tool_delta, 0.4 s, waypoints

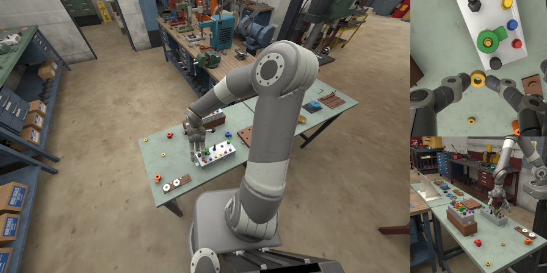R -46 718 464, 0 100 2, 4 2 -100, 19, tips 0 -24 176, 30 97 175, 0 19 177, -30 96 176. Base. Camera 867, 0 81 59, 100 0 0

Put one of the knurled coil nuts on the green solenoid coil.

R552511495499499449486t500510497i500498501m500487496r500499501 B500500500
